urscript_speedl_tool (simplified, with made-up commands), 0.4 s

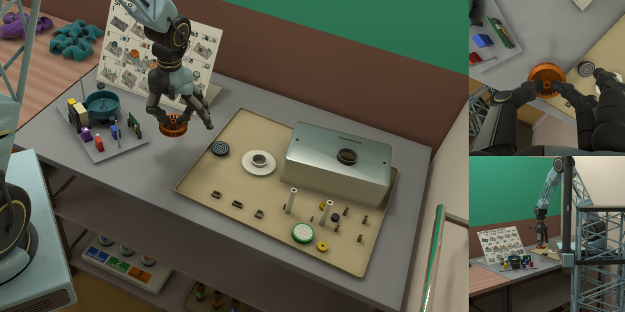R -93 834 934, 4 100 1, 99 -4 14, 13, tips 0 -19 175, 30 95 176, 0 17 177, -30 97 176. Base. Camera 1823, 7 72 69, 100 -9 0

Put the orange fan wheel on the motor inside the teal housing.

speedl(in_tool([0.136, -0.161, -0.004, -0.01, 0.04, -0.68]), a=5)
rq_move(255)
set_thumb([0.000, 0.000, 0.000])
set_index([0.000, 0.000, 0.000])
set_middle([0.000, 0.000, 0.000])
set_ring([0.000, 0.000, 0.000])
set_base([0.000, 0.000, 0.000])
